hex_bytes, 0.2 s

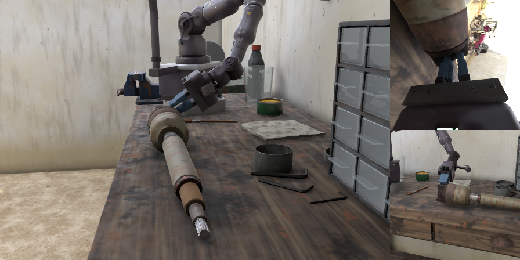R -55 195 1012, -84 54 -9, -52 -84 -15, 14. Camera 1169, -1 25 97, 100 2 0

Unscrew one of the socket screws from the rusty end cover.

7F6824800B3680580ABE4
